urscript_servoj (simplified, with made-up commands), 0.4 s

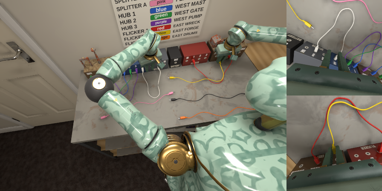R joints 127 33 -106 92 -111 95 -152, 620 -169 53, 13 0 -99, 0 100 0, 11. L joints 141 44 -115 99 -107 97 -145, 598 252 107, 17 4 -98, -26 97 0, 22. Torso joints 135. Base. Camera 83 296 692, 51 2 -86, -13 -99 -9
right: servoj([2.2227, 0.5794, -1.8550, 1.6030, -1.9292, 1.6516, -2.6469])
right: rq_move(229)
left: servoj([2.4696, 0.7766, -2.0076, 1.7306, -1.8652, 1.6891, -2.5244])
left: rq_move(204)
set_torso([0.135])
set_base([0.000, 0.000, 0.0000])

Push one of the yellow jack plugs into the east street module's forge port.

right: servoj([2.2185, 0.5573, -1.8561, 1.5500, -1.9216, 1.6524, -2.6782])
right: rq_move(255)
set_base([0.000, 0.000, -0.0001])
